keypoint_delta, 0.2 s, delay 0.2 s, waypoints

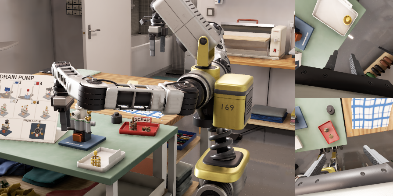R 49 345 2002, 0 100 0, 40 0 92, 110. L -297 535 1502, 2 100 -1, -9 0 -100, 36. Base. Camera 704, 0 27 96, 100 0 0

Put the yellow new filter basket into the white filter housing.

R500500500 L577543497508501504506499505 B500500500
